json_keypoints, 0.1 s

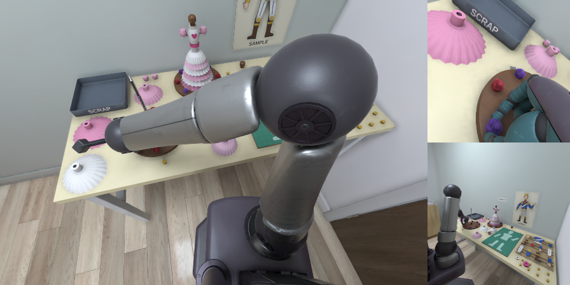R 302 430 28, -3 10 -99, 92 39 1, 9, tips 15 29 124, 16 61 126, 7 45 63, -10 43 56, -22 42 51. Base. Camera 8 156 546, 52 2 -86, 3 -100 0
{"arm": {"points": [306.0, 418.3, 147.1, 288.8, 424.5, 27.6, 315.1, 435.7, 27.8], "thumb": [15.3, 29.3, 124.1], "index": [16.3, 60.5, 125.6], "middle": [6.7, 45.4, 62.9], "ring": [-9.8, 43.1, 55.9], "little": [-21.8, 42.1, 50.7]}, "base": [0.0, 0.0, 0.000]}

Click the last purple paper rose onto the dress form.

{"arm": {"points": [306.0, 419.0, 149.2, 292.2, 426.2, 29.8, 310.6, 434.0, 29.8], "thumb": [17.1, 45.2, 119.5], "index": [17.7, 46.0, 120.4], "middle": [6.6, 45.5, 62.9], "ring": [-10.0, 42.6, 55.8], "little": [-21.0, 41.3, 51.3]}, "base": [0.0, 0.1, 0.000]}
